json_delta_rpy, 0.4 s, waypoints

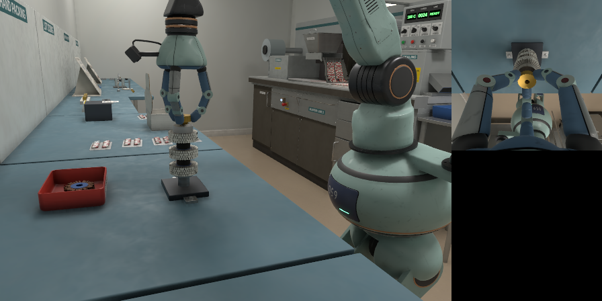R 478 110 157, 0 1 -100, -39 -92 -1, 24, tips 0 -20 146, 18 10 146, -17 10 146. Base. Camera 533 784 264, -20 -95 -26, -98 20 2

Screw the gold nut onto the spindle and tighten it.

{"arm": {"position": {"x": 0.5, "y": -0.9, "z": 0.1}, "rotation": {"roll": -0.4, "pitch": -0.1, "yaw": -40.7}, "grip": 0.07, "thumb": {"thumb_x": 0.0, "thumb_y": 16.6, "thumb_z": -7.8}, "index": {"index_x": -20.2, "index_y": -10.8, "index_z": -11.9}, "middle": {"middle_x": 18.5, "middle_y": -12.1, "middle_z": -11.8}}}
